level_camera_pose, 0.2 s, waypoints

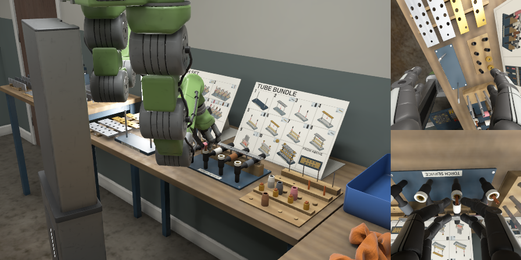R 48 567 1358, 26 92 27, -71 -1 71, 18, tips 18 -17 147, 18 17 146, -18 16 147, -18 -16 147. L -257 460 1661, 0 100 0, 92 0 40, 126, tips 18 74 147, 18 -74 147, -18 -74 147, -18 74 147. Base. Camera 1529, 0 35 93, 100 0 0
R512642590526592527429499571018t500500500i500500500m500500500r500500500 L436615665500600500592500540126t500500500i500500500m500500500r500500500 B500500500

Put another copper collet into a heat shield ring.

R515633588t500499501r500499500 L436615665500600499592500538126
